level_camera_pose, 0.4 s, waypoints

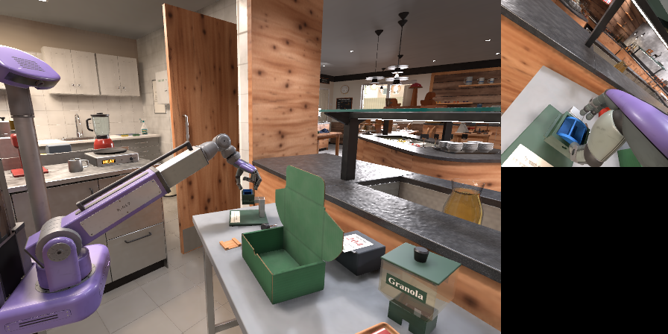R -13 328 1095, 0 100 0, 100 0 6, 50, tips 15 15 122, 24 79 123, 6 80 123, -8 30 73, -18 31 66. Base. Camera 482, 0 21 98, 100 1 0
R497582524500600500600500506050t500500500i500500500m500500500r500500500l500500500 B500500500

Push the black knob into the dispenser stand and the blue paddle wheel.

R498572515505599510599496489050t500501500r499502505l500501504
